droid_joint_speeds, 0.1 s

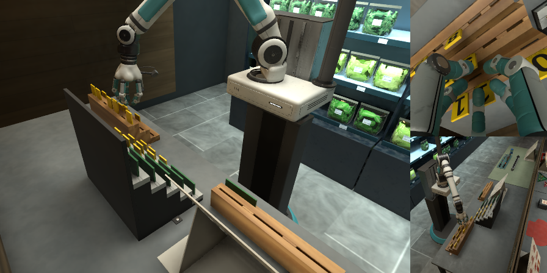R joints 41 27 106 8 41 -47, 485 -339 160, 14 1 -99, 99 0 14, 32, tips 0 -24 146, 23 -7 147, 14 20 147, -14 19 147, -23 -7 147. Torso joints 748. Base. Camera 925 573 627, -58 -61 -55, -74 68 3

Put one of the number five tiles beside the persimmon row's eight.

[0.09, 0.21, -0.13, 0.03, -0.07, -0.11, 0.80, 0.000, 0.000, 0.000, 0.000, 0.000, 0.000, 0.000, 0.000, 0.000, 0.000, 0.000, 0.000, 0.000, 0.000, 0.000, 0.000, 0.000, 0.000, 0.00]
